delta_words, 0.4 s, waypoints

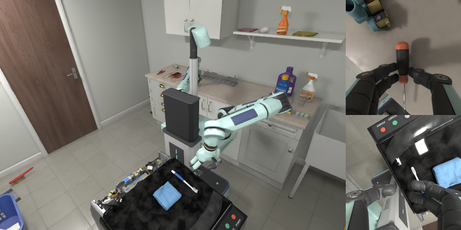R 115 778 681, -11 99 11, -95 -8 -29, 31, tips 0 -28 159, 15 26 160, -15 25 160. L 218 925 2141, -3 100 8, 100 2 9, 20, tips 0 21 176, 15 -22 177, -15 -20 178. Camera 1869, -3 54 84, 100 6 0

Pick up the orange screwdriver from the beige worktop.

R away 1 close 1t500500500i500500500m500500500 L up 21 near 4 tipaway 0 close 14t500486495i500513496m500511497
